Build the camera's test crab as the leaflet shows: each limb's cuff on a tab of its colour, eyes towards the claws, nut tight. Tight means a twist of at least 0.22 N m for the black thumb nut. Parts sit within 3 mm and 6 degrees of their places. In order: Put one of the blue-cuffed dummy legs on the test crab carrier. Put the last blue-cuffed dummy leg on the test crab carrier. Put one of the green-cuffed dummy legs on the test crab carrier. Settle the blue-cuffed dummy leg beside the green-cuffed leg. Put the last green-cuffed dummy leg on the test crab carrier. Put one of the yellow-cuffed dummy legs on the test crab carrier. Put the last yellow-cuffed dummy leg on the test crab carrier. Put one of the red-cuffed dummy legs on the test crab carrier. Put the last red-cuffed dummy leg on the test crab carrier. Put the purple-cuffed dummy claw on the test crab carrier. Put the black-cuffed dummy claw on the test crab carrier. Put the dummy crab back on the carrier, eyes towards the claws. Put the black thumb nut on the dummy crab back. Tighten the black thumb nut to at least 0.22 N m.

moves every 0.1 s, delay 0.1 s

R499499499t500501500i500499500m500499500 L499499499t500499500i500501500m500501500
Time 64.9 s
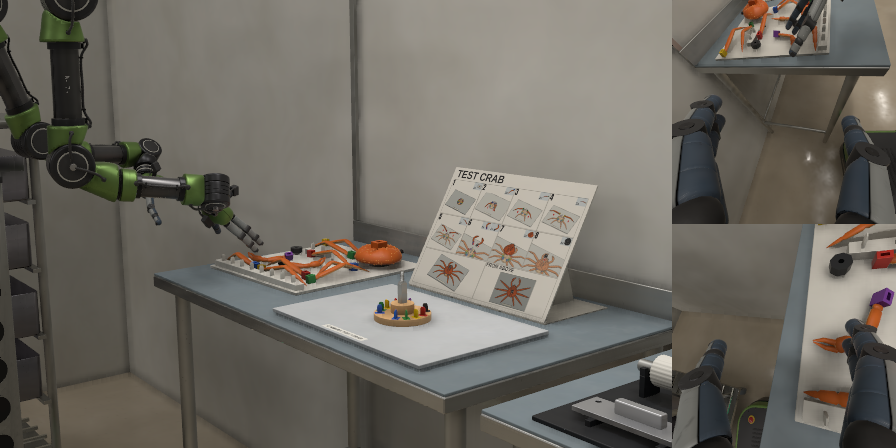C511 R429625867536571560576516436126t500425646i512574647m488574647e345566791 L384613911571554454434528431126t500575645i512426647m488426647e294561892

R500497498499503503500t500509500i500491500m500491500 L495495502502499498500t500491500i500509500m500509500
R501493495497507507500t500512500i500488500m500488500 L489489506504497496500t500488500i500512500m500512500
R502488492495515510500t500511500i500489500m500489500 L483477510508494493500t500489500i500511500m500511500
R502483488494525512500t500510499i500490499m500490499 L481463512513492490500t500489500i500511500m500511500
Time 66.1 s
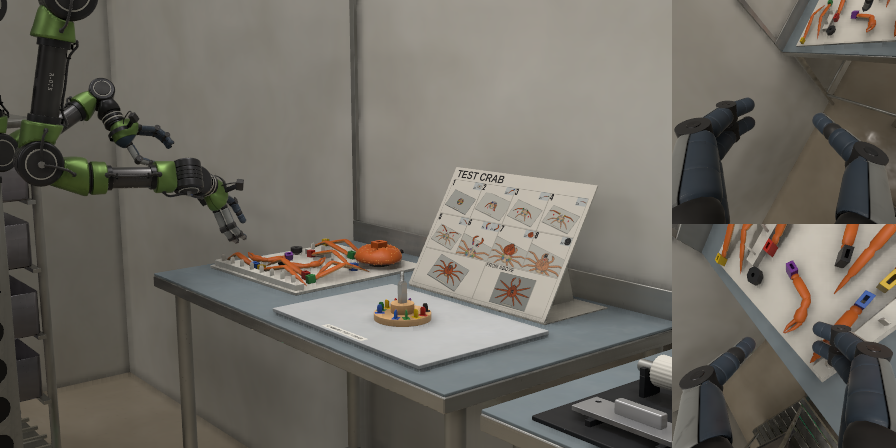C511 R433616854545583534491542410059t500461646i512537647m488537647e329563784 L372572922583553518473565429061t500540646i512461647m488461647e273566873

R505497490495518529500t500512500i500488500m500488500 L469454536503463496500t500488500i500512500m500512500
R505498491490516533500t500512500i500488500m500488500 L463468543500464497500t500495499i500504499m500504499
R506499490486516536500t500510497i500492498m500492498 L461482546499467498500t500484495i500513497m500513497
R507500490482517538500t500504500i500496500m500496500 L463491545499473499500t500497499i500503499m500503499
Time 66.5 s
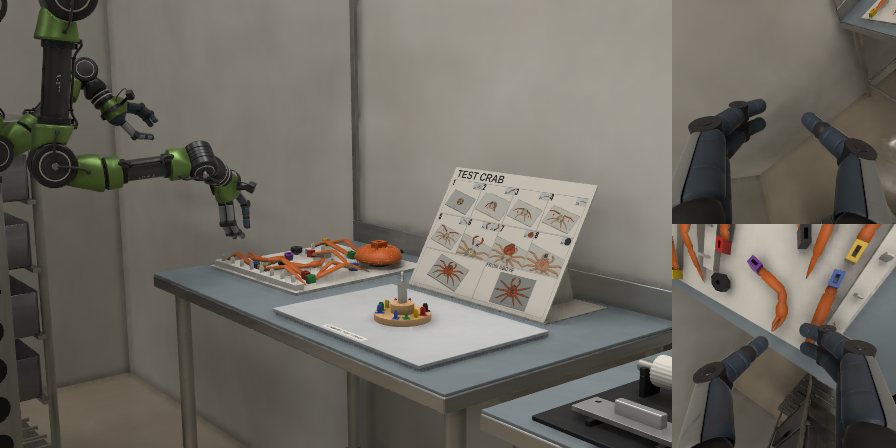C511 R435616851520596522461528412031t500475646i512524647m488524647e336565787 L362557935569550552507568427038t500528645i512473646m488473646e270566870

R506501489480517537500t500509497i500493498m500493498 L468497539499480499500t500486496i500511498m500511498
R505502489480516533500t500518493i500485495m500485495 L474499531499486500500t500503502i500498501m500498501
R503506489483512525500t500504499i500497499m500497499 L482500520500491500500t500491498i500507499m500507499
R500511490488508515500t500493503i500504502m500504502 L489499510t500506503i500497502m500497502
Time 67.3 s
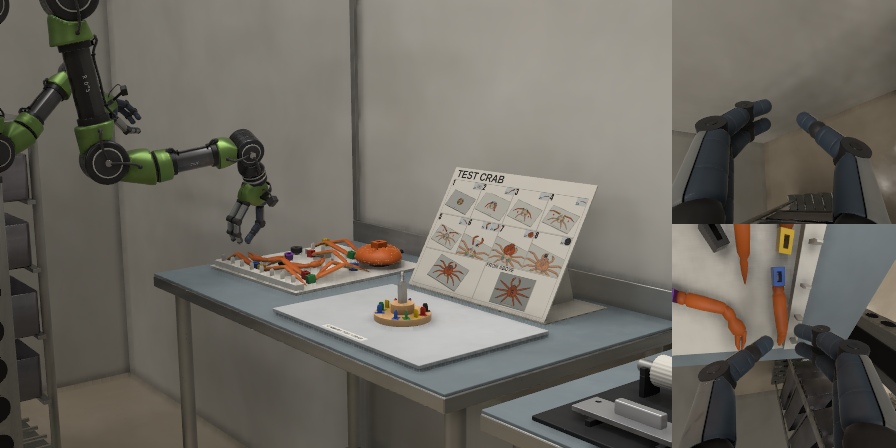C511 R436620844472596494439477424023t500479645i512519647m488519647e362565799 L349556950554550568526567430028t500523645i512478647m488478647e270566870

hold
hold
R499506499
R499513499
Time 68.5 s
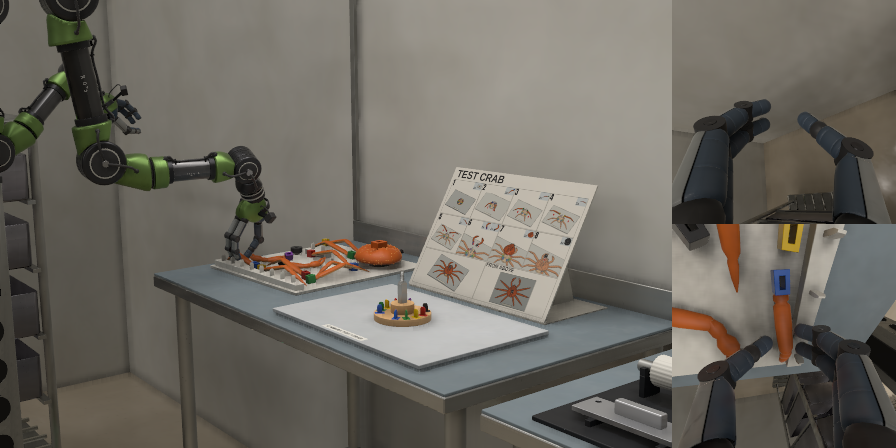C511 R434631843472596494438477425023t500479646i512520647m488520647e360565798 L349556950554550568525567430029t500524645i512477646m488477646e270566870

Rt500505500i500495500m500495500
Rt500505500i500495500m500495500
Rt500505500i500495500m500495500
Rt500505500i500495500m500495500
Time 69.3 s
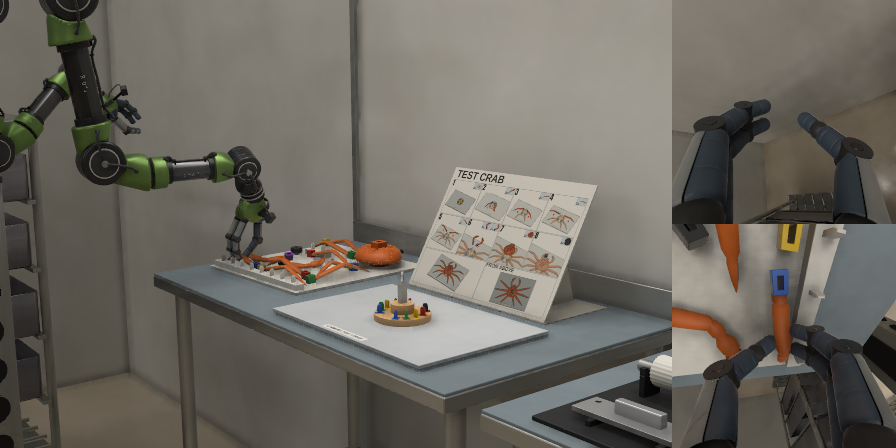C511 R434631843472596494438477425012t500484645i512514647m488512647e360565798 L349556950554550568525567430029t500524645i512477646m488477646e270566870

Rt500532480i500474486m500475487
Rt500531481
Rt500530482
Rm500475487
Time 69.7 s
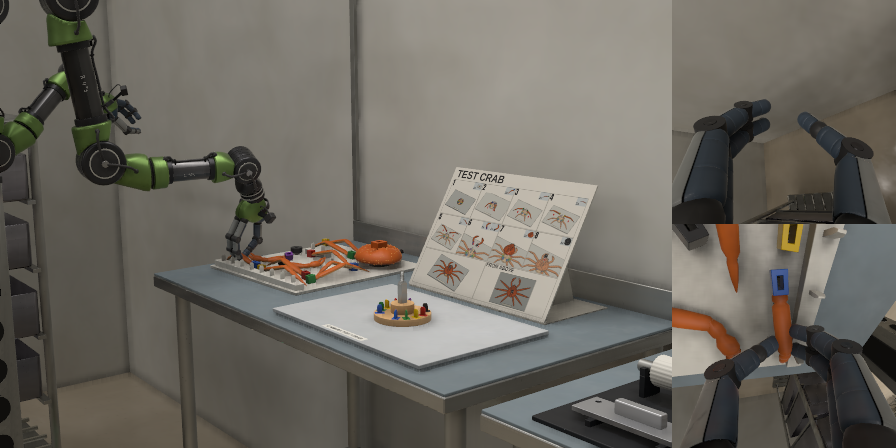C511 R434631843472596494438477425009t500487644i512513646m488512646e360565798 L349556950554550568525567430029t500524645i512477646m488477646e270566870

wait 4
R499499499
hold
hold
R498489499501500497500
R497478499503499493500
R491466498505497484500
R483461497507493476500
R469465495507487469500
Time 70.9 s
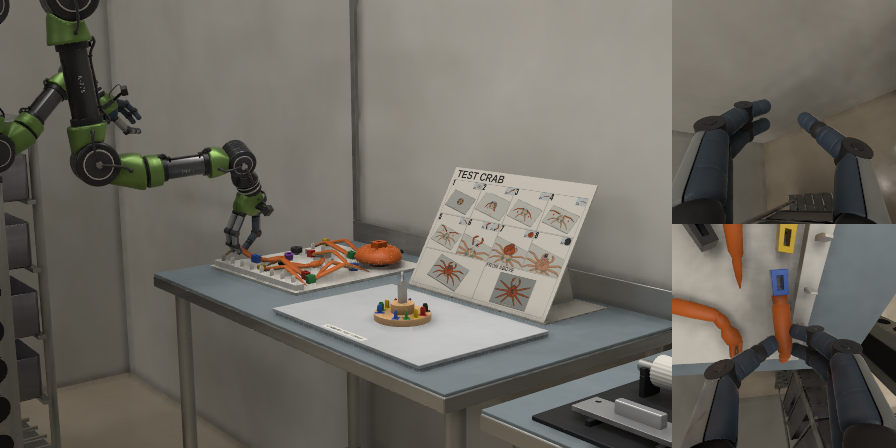C511 R434625843479598496437484424009t500487644i512513646m488512646e355566796 L350556950554550568525567430029t500524645i512477646m488477646e270566870

R458473493505481466500
R450483492501475466500
R450490491496470469500
R452495492490465476500t500529483i500474486m500474486
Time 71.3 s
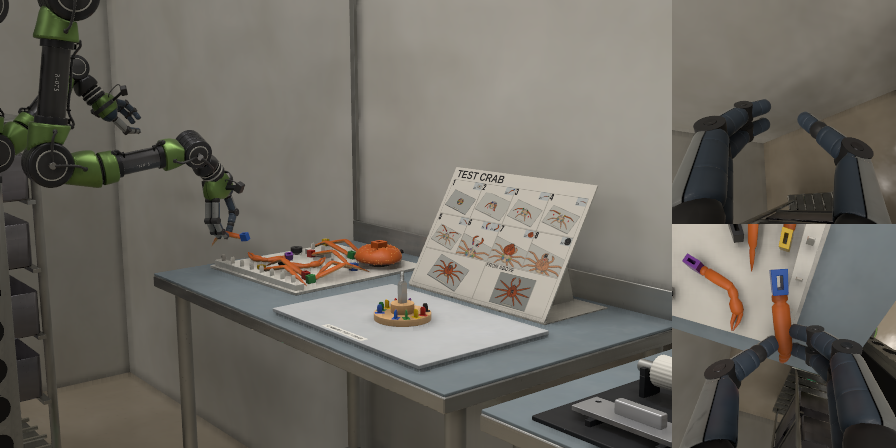C511 R423616842516599502452510413009t500487644i512513646m488512646e330563783 L349556950554550568526567430029t500524645i512477646m488477646e270566870

R456498492486462483500
R460499493483460491500
R463500494481459498500
R466499495481458503500
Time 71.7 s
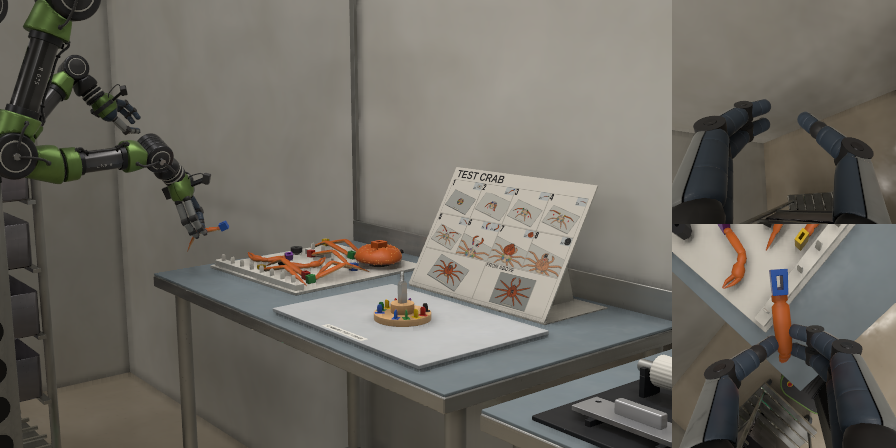C511 R409614839538593501494504400008t500487644i512513646m488512646e317557769 L349556950554550568525567430029t500524645i512477646m488477646e270566870

R468499495481458507500
R470499495482458511500
R471500495482458513500
R470499495483458515500
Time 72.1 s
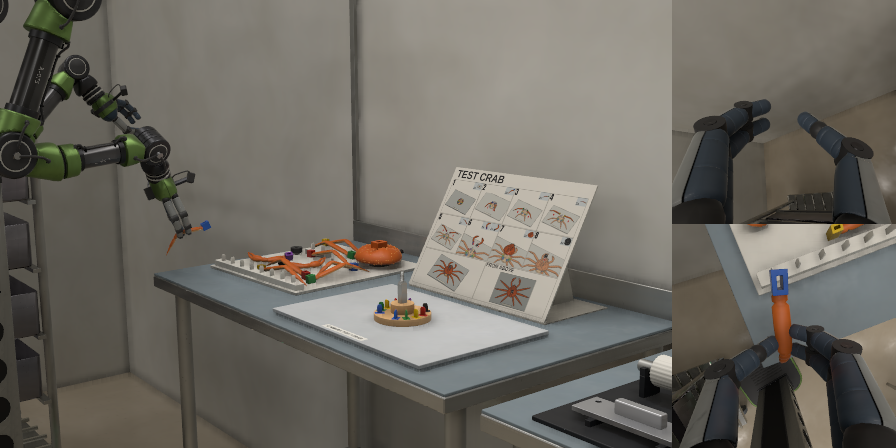C511 R397614837534594498541483411008t500487644i512513646m488512646e319557769 L349556950554550568525567430029t500524645i512477646m488477646e270566870

R469499494484459516500
R466499494486461516500
R464499493488466515500
R464499493491473511500
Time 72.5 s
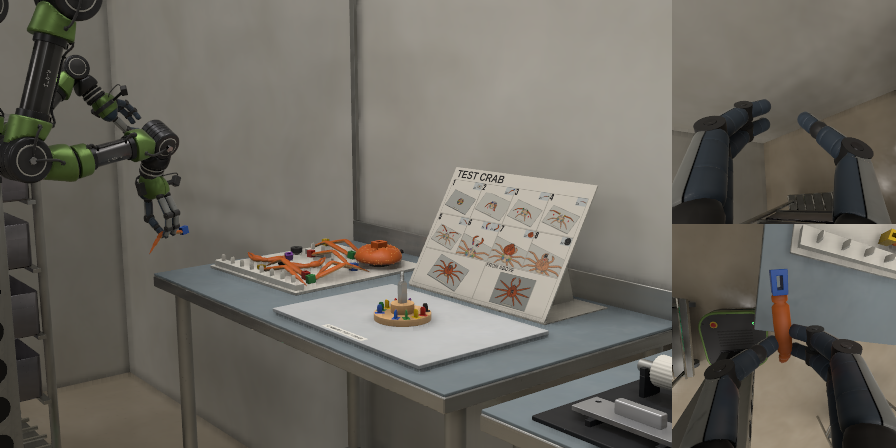C511 R387614835521598494580479444008t500487644i512513646m488512646e325560772 L349556950554550568525567430029t500524645i512477646m488477646e270566870

R466500493494481507500
R476500495497489504500
hold
hold
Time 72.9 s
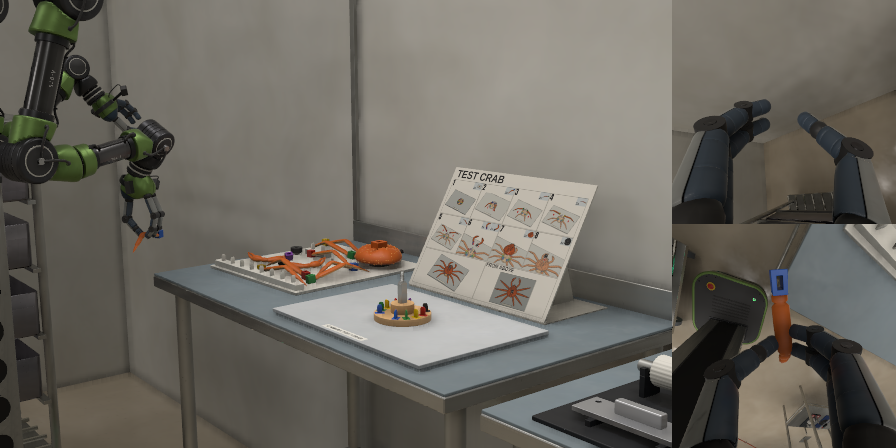C511 R376614833513599490594484468008t500487644i512513646m488512646e328560769 L349556950554550568525567430029t500524645i512477646m488477646e270566870

hold
hold
hold
Rt500529484
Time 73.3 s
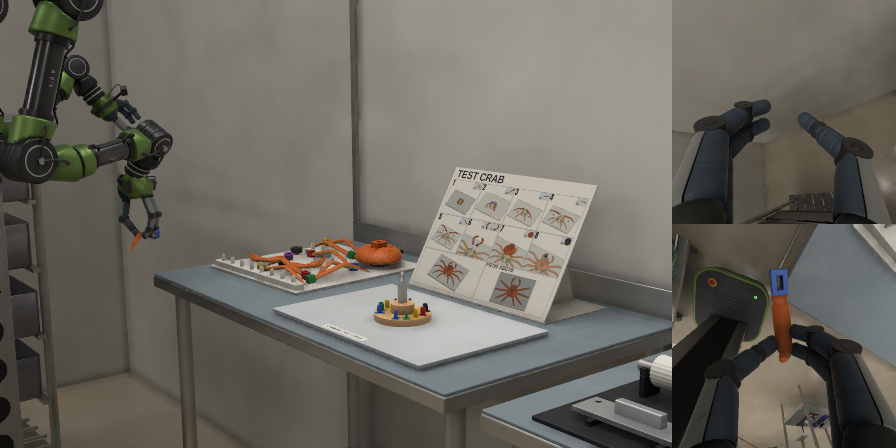C511 R375614833512599490594485470008t500487644i512513646m488512646e328560769 L349556950554550568525567430029t500524645i512477646m488477646e270566870

B500498500
B498490500
B496479500
B494468500
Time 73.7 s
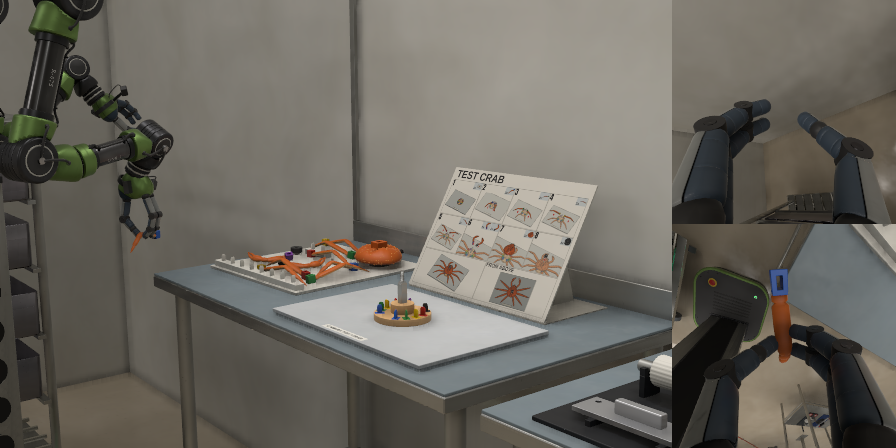C511 R376614832513599489594485470009t500487644i512513646m488512646e329560767 L350556949555550567526567430029t500524645i512477646m488477646e271566869

B493458500
B491450500
B490443500
B489438500
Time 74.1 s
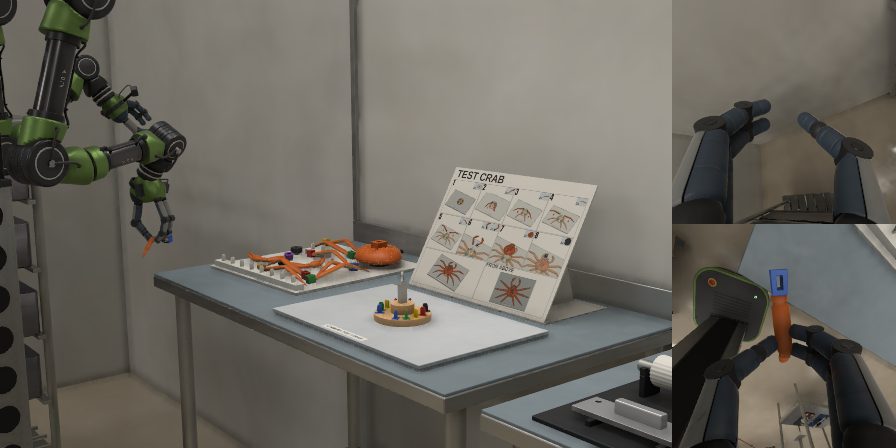C511 R387614816512599490594485469009t500487644i512513646m488512646e338560754 L362556933554550567525567430029t500524645i512477646m488477646e281566855

B489435500
B488435500
B488436500
B489439499
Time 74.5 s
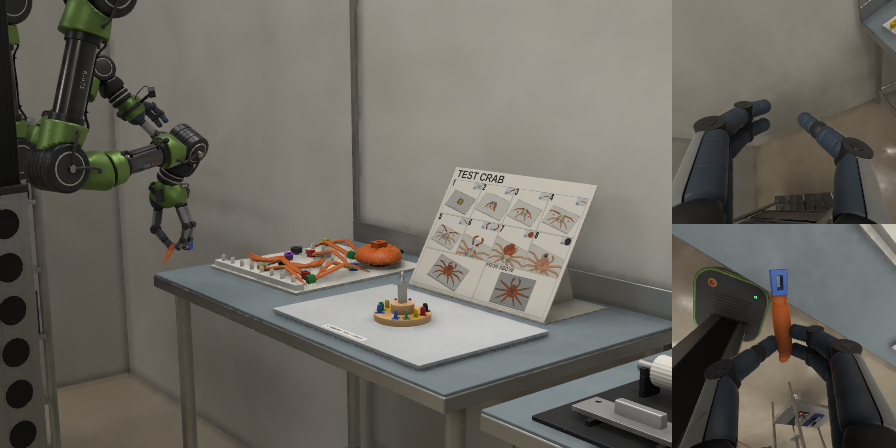C511 R404614794512599490594485470009t500487644i512513646m488512646e355560732 L378556910554550568525567430029t500524645i512477646m488477646e297566833

B490443499
B491450500
B493459500
B495469500
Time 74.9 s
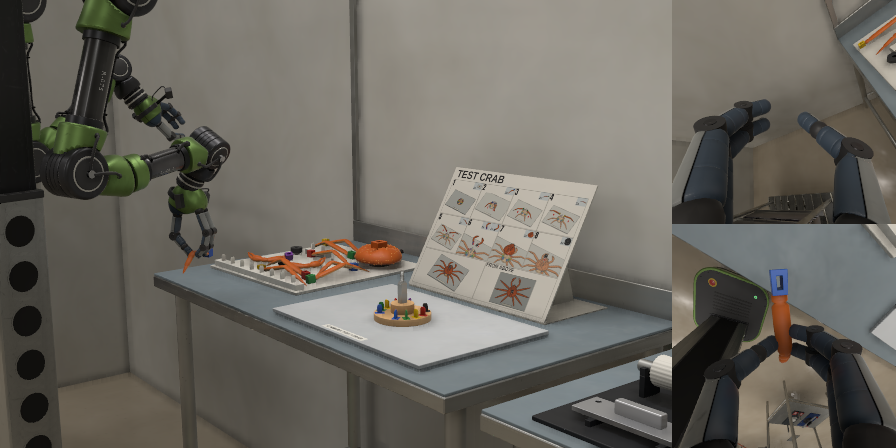C511 R418614774512599490594485469009t500487644i512513646m488512646e369560712 L392555890554550568525567430029t500524645i512477646m488477646e311566813

B497479500
B498490500
B500495500
B501491500
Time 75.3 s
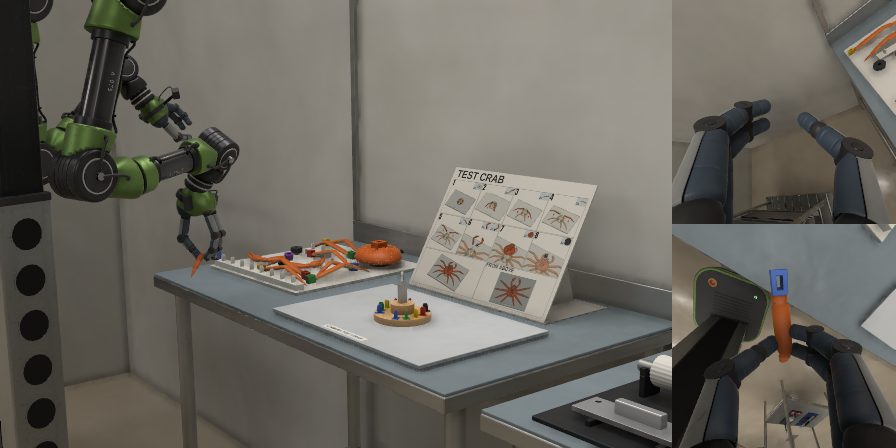C511 R422614768512599490594485469009t500487644i512513646m488512646e375560704 L397555885554550568525567430029t500524645i512477646m488477646e317566805

Rt500528485i500473486m500473485 B502483500
B502475500
B503467499
B504459499
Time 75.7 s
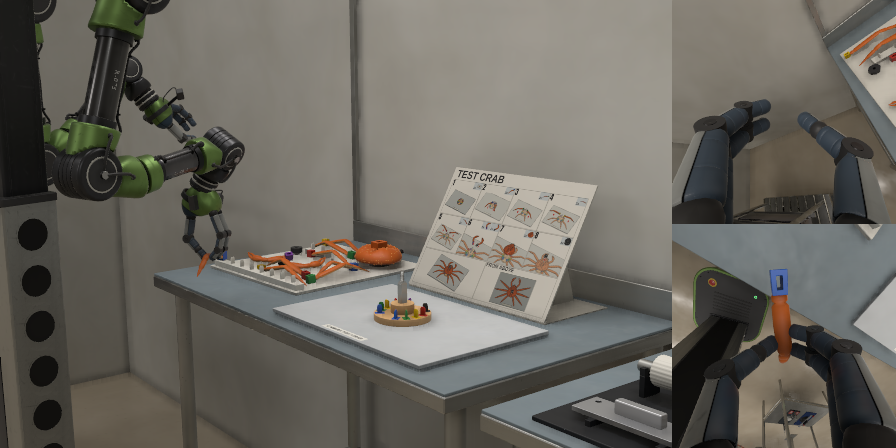C511 R427614764513599489594485469009t500486644i512513646m488512646e379560700 L401556881555550567526567430029t500524645i512477646m488477646e322566802

B505453499
B506448500
B506444500
B507440499
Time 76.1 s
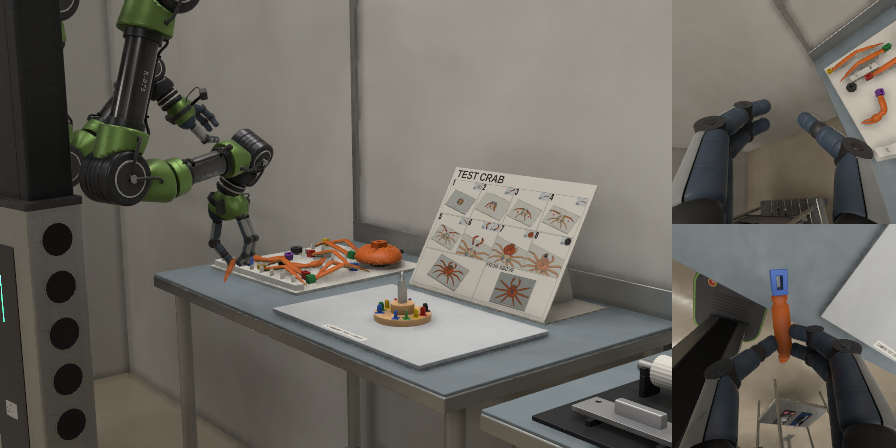C511 R444614751512599490594485469009t500486644i512513646m488512646e394560688 L419556868555550567525567430029t500524645i512477646m488477646e337566790

B507436499
B507433499
B507431499
B507430499
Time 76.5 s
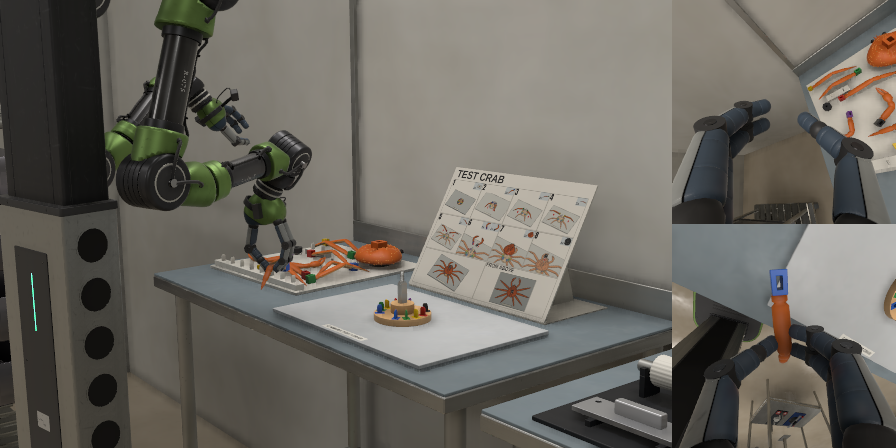C511 R465614734512599490594485469009t500486644i512513646m488512646e415560671 L440556851555550567525567430029t500524645i512477646m488477646e358566773

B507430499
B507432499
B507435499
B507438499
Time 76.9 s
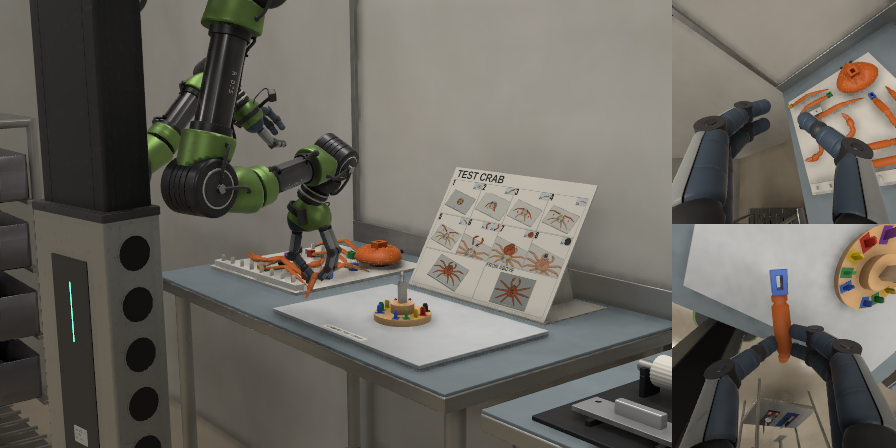C511 R489614715512599490594485469009t500486644i512513646m488512646e438560653 L464556832555550567525567430029t500524645i512477646m488477646e381566755

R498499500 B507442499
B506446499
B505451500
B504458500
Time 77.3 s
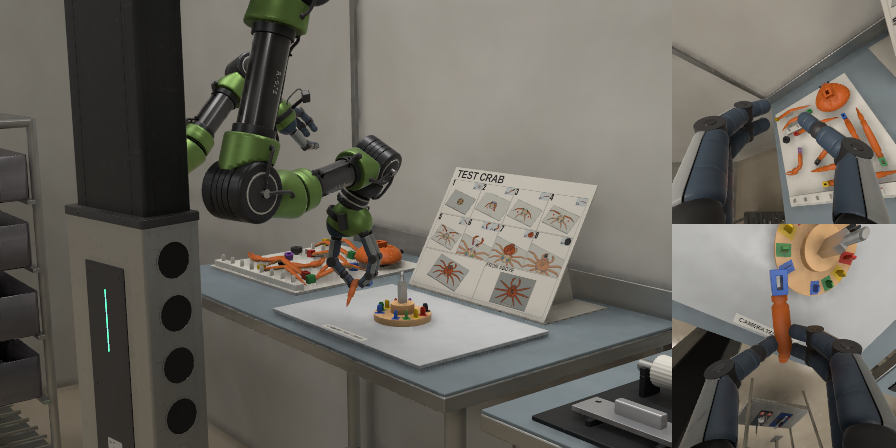C511 R508614699512599490594485468009t500486644i512513646m488512646e457560637 L483556816555550567525567430029t500524645i512477646m488477646e401566739

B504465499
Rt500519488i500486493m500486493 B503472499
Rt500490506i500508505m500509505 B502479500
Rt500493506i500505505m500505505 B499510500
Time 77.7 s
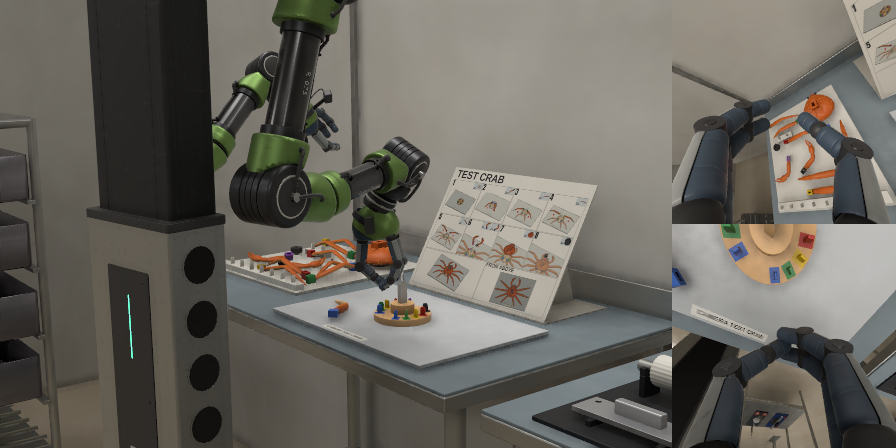C511 R519614690512599490594485468000t500499639i512502642m488501642e470560627 L495555807555550567524567430029t500524645i512477646m488477646e413566730

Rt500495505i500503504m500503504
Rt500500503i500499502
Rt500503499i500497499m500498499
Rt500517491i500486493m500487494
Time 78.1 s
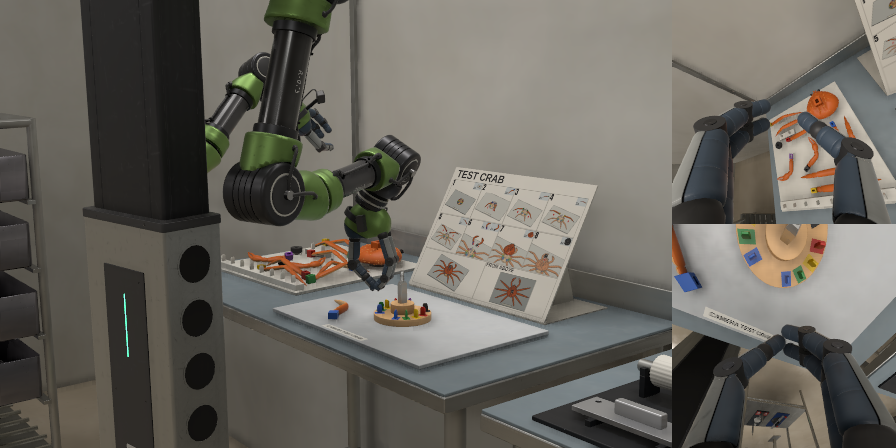C511 R513613695513599489594484469000t500493646i512505647m488506646e468560628 L489556812555550567525566429029t500524645i512477646m488477646e411566731

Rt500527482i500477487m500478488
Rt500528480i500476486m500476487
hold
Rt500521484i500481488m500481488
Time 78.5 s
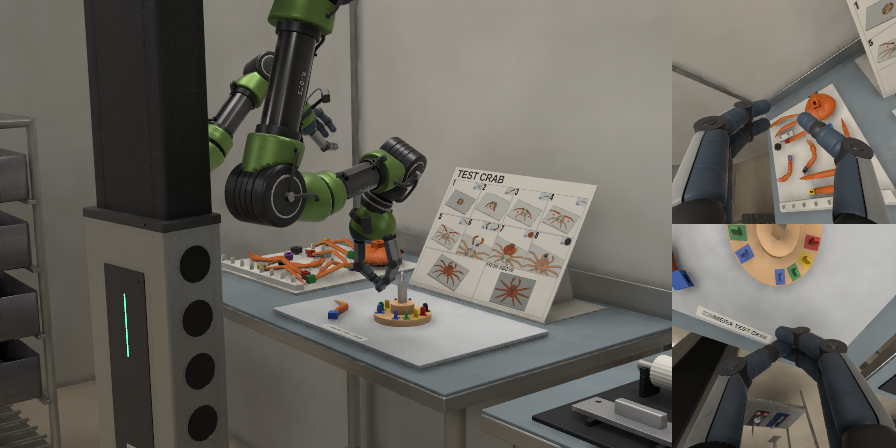C511 R517614692512599490594486468000t500502641i512499644m488499644e467560629 L493555809555550567524567430029t500524645i512477646m488477646e411566731

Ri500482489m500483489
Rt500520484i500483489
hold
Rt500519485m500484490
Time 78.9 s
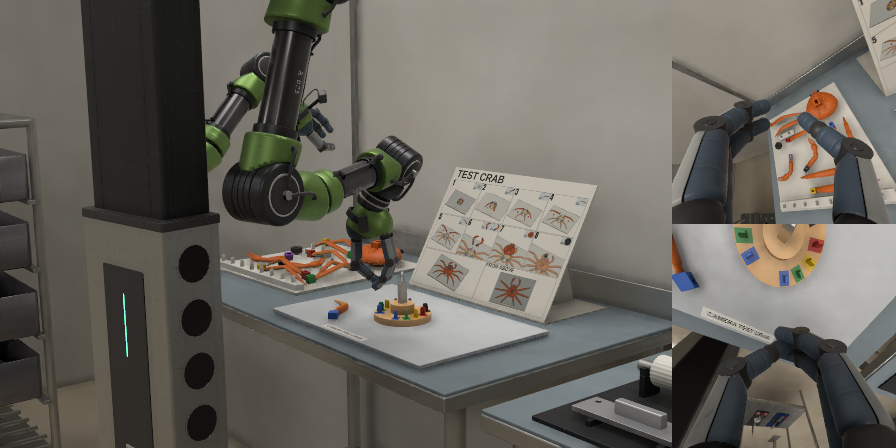C511 R515614693512599490594485468000t500502640i512499643m488499643e468560629 L491556811555550567525567430029t500524645i512477646m488477646e411566731

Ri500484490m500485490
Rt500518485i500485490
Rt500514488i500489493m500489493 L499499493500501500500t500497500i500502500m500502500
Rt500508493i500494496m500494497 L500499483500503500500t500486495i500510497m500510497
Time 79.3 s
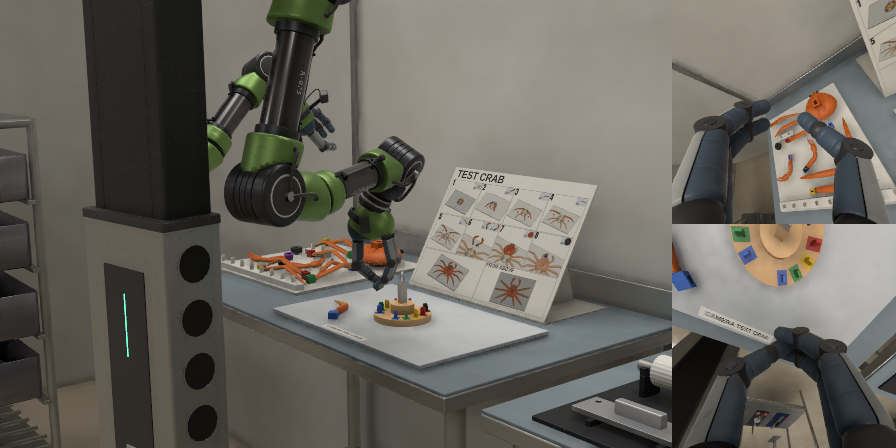C511 R516614693512599490594485468000t500501639i512498643m488498642e468560629 L492556810555550567524567430029t500524645i512477646m488477646e411566731

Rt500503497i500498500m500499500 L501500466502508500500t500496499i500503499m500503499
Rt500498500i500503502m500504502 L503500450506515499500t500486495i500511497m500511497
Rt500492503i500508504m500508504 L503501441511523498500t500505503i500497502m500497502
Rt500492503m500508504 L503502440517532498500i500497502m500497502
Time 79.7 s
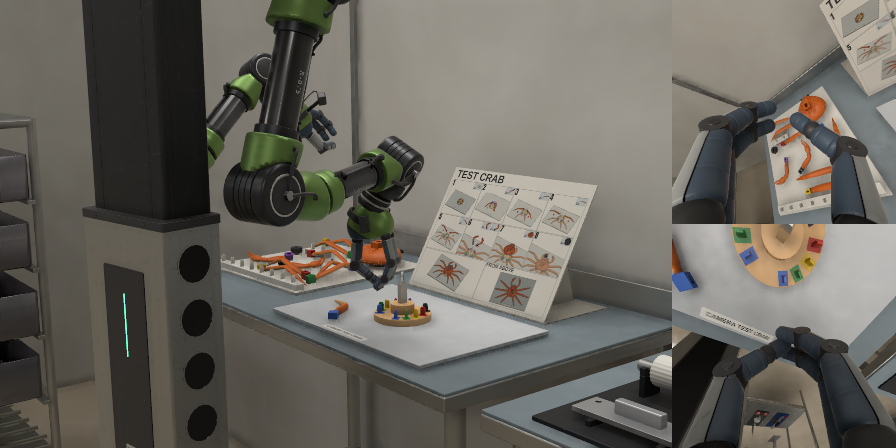C511 R515614693512599490594485468000t500498640i512500644m488500644e468560629 L493556799562547562517569430010t500513642i512485644m488485644e407566726

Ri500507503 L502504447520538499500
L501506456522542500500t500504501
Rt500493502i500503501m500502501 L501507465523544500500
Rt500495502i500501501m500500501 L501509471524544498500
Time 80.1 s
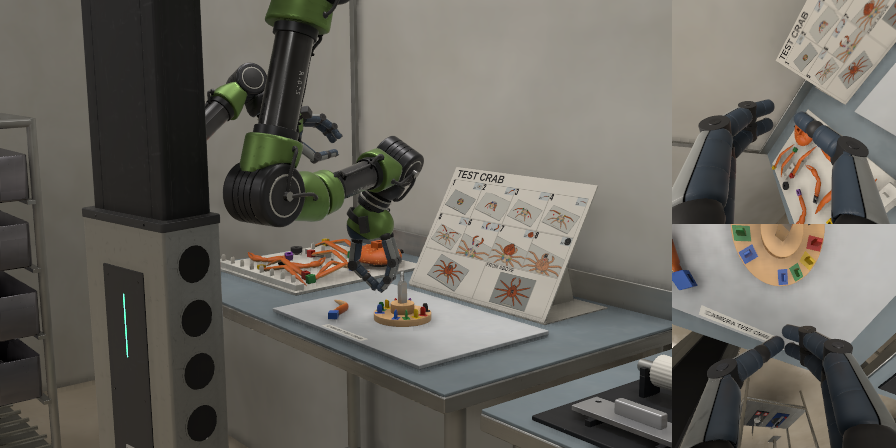C511 R515614693512599490594485468000t500491642i512507647m488507647e468560629 L494557781585535540490584446022t500520646i512481647m488481647e395563715

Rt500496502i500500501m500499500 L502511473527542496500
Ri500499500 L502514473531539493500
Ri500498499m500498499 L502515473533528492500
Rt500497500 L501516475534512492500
